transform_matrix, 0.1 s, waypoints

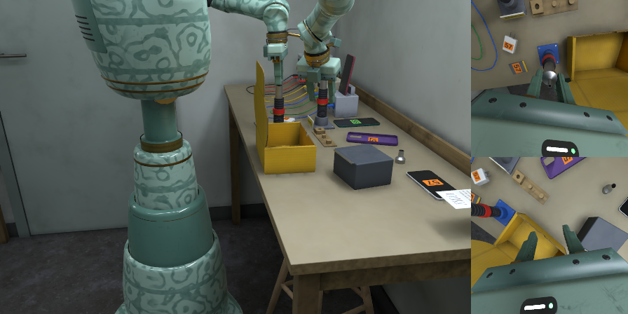R 407 -248 1012, 31 14 -94, 42 -91 1, 51. L 415 -33 1024, 4 -4 -100, -73 -68 0, 28. Base. Camera -441 -1150 1346, 48 79 -39, 85 -53 -3
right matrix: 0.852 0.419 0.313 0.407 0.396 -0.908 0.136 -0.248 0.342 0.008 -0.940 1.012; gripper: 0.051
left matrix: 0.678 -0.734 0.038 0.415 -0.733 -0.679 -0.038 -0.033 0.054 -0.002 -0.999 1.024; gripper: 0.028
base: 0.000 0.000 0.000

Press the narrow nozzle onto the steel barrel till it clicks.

right matrix: 0.850 0.424 0.314 0.407 0.400 -0.906 0.139 -0.247 0.344 0.008 -0.939 1.012
left matrix: 0.684 -0.728 0.047 0.415 -0.726 -0.686 -0.049 -0.033 0.068 -0.001 -0.998 1.016; gripper: 0.018
